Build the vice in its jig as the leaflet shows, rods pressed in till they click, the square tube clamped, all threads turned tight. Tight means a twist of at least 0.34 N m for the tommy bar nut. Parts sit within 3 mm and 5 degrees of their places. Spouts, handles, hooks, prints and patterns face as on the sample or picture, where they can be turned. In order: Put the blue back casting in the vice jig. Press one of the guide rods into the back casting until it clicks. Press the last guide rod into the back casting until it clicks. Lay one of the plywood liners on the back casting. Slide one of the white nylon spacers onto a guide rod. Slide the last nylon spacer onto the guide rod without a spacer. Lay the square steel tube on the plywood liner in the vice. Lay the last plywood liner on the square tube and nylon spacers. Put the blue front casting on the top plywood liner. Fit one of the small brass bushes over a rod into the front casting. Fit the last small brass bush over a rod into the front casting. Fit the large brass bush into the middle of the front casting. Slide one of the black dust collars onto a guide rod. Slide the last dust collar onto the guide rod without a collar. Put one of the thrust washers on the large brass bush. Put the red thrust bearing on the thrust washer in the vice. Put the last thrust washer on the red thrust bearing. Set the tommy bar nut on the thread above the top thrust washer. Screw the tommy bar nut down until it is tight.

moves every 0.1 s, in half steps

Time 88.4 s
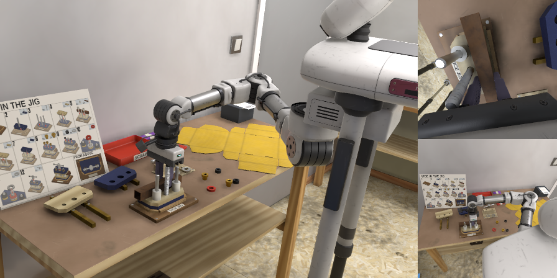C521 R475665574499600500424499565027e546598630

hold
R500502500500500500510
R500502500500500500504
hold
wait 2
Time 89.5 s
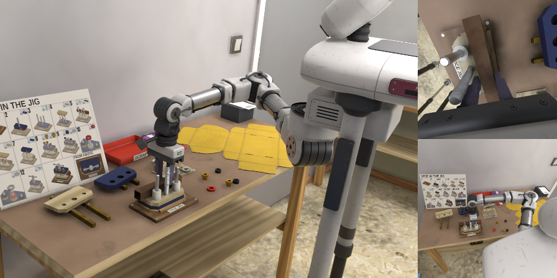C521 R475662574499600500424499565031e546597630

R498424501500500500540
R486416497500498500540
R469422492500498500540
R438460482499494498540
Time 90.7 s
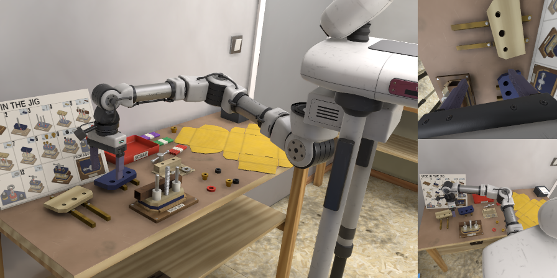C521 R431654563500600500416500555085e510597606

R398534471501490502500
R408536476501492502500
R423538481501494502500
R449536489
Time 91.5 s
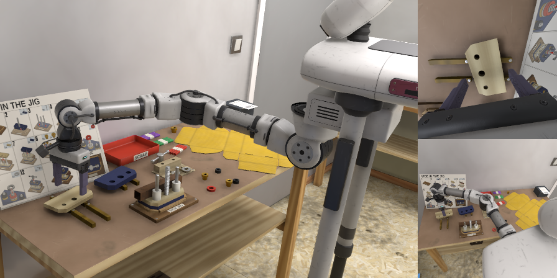C521 R409665557500600500413500549085e494605586

hold
R500510500
R500522500
R500532500
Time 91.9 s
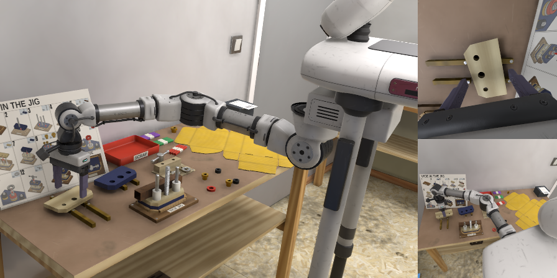C521 R409668557500600500413499549085e494606586

R499536498
R499532498
R500524500
hold
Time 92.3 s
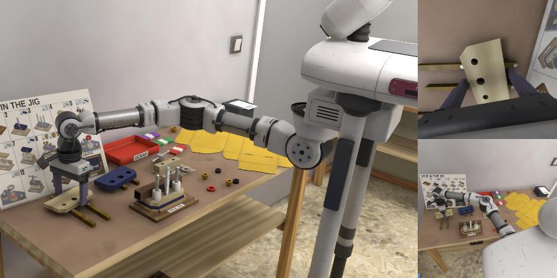C521 R409674557500600500413500549085e494609586

hold
hold
R500500500500500500460
R500500500500500500460
R500500500500500500460
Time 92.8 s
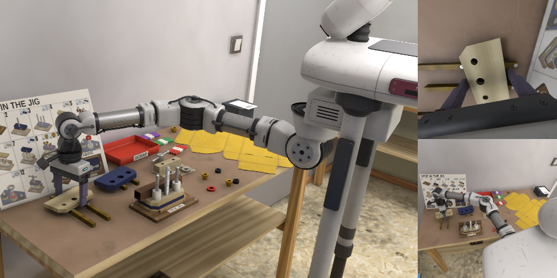C521 R409674557500600500413500549076e494610586

R500500500500500500460
R500500500500500500490
R500500500500500500490
R500500500500500500490
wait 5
R500484500
R506468500
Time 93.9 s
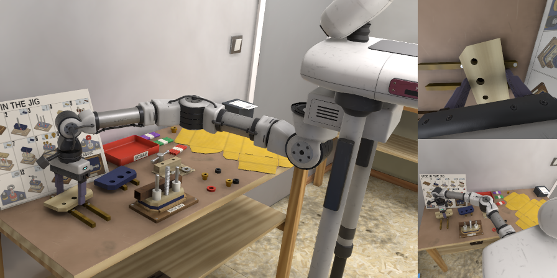C521 R409672557499600500413499549073e494609586

R525448504500502500500
R548440508500504500500
R571440514500506500500
R591446516500508500500
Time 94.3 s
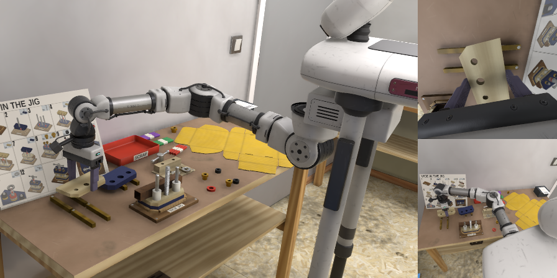C521 R418662558499600501414499551073e500602595

R600450517499510498500
R602452516499510498500
R602454516499508498500e570472564
R604454517499508498500
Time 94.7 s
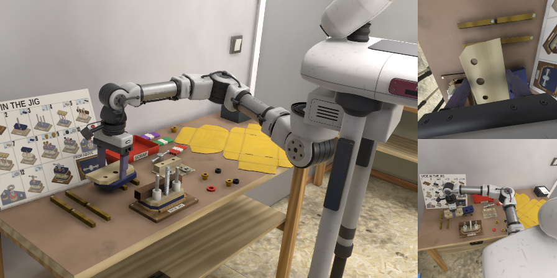C521 R441651562498600500418499557073e515595610

R602452518499510498500
R602454518499510498500
R602454516499508498500
R601458514499508498500
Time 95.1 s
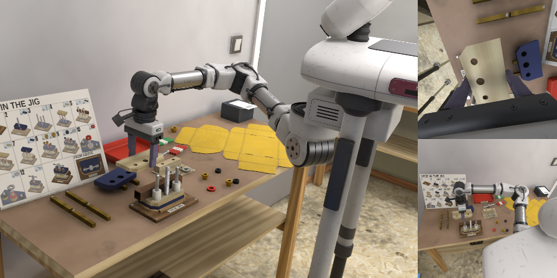C521 R461641565498600500421499562073e531588620

R592472513499508498500
R577492512499508498500
R548512510
R523522504
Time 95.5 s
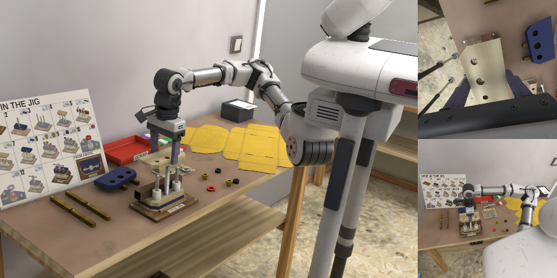C521 R475640567499600500424499565073e543586626

R506518500
hold
R500500500
hold
R500500500
R500504500
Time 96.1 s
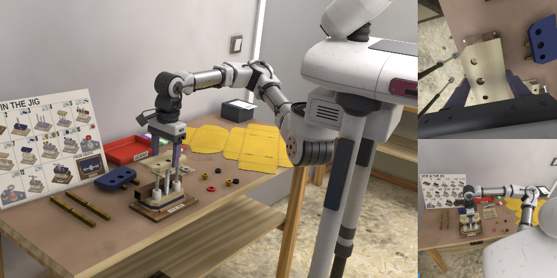C521 R475642567499600500424500565073e544587626

R500510500503500501500
R500512500
R500512500
R500512500
